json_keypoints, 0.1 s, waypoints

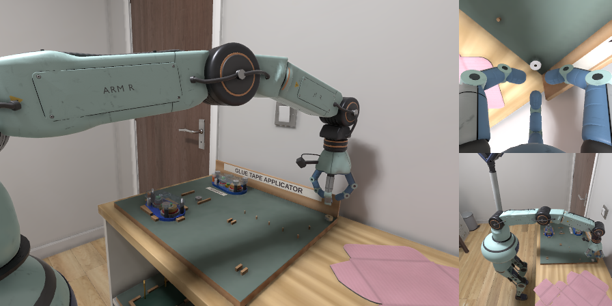R 688 -192 81, 7 -2 -100, 97 25 7, 29, tips 0 -23 133, 20 11 133, -19 12 132. Base. Camera 15 -418 357, 72 66 -23, 68 -73 4
{"arm": {"points": [679.4, -190.4, 200.7, 664.3, -198.4, 79.4, 712.1, -186.2, 82.7], "thumb": [0.0, -22.9, 132.9], "index": [19.5, 11.5, 132.6], "middle": [-19.4, 11.6, 132.3]}, "base": [0.0, 0.0, 0.000]}

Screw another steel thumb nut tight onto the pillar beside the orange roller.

{"arm": {"points": [680.1, -189.7, 192.6, 665.3, -198.1, 71.3, 713.2, -186.3, 74.7], "thumb": [0.0, -23.3, 132.9], "index": [19.5, 11.4, 132.7], "middle": [-19.1, 11.7, 132.4]}, "base": [-0.1, -0.6, 0.001]}
